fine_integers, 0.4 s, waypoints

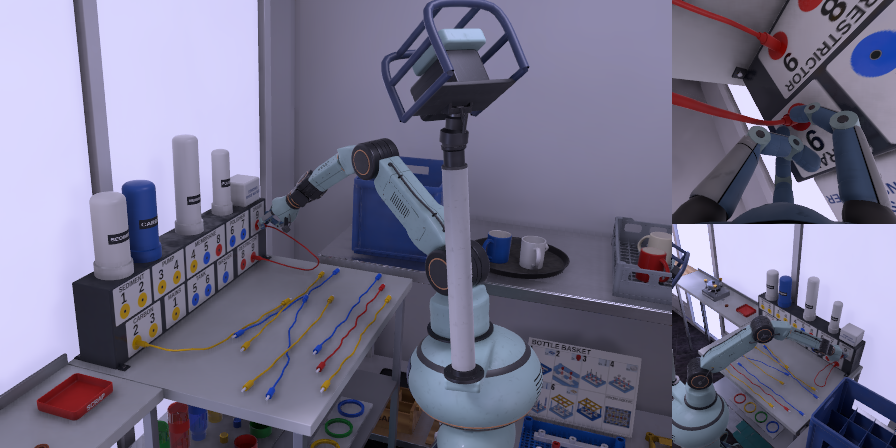R 687 -367 140, 71 -15 -69, 70 15 70, 26, tips 0 28 100, 16 7 142, -16 8 144. Base. Camera -283 1545 889, 33 -88 -33, -93 -36 2
68746,-36668,13989,16167,17596,5241,2625,0,2827,10021,1553,734,14213,-1624,758,14378,0,0,0

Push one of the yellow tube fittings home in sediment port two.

68748,-36664,13992,16167,17597,5243,2832,0,2829,10238,1603,904,14624,-1651,932,14587,8,1,2
